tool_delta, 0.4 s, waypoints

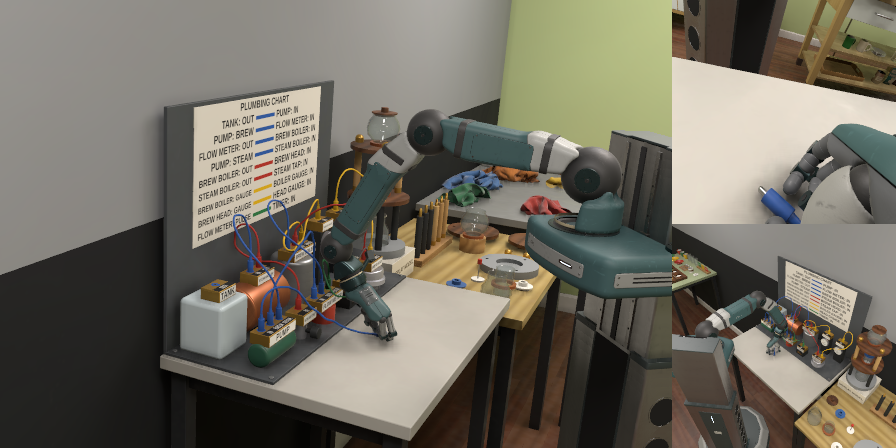R 151 772 1768, 18 93 31, 59 15 -79, 13, tips 17 27 106, 18 67 108, 7 44 74. Base. Camera 777, 2 27 96, 100 -6 0

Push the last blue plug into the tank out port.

R498501507500500500501t500500500i500500500m500500500 B500500500
